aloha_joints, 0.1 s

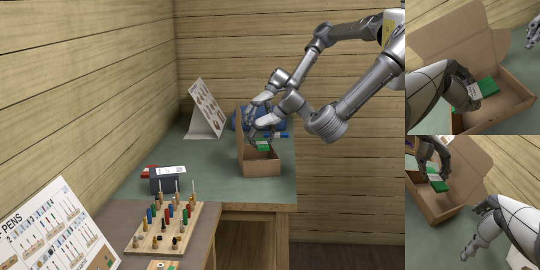R joints 57 71 -94 108 25 -18 58, 616 -278 149, 6 5 -100, 80 59 8, 104, tips 9 -10 133, 25 112 135, 6 112 135, -11 113 132. L joints 43 19 -73 99 5 -81 101, 599 -60 120, 9 -21 -97, -98 -18 -5, 43, tips 14 -21 134, 24 -80 135, 6 -80 135, -11 -80 131. Torso joints 915. Base. Camera 500 1900 720, 17 -95 -27, -99 -16 -5
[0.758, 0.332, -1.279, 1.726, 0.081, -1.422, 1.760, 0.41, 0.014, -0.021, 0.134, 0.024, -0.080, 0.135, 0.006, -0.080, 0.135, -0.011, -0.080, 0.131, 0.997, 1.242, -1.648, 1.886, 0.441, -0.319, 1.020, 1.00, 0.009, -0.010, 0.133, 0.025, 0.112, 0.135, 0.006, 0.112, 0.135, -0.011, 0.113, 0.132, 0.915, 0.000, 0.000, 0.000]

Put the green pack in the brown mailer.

[0.770, 0.276, -1.289, 1.639, 0.071, -1.411, 1.775, 0.27, 0.015, -0.047, 0.127, 0.023, -0.067, 0.132, 0.006, -0.072, 0.133, -0.011, -0.077, 0.131, 0.999, 1.242, -1.648, 1.890, 0.441, -0.323, 1.021, 1.00, 0.009, -0.010, 0.133, 0.024, 0.112, 0.135, 0.006, 0.113, 0.135, -0.012, 0.113, 0.132, 0.914, 0.000, 0.000, 0.000]
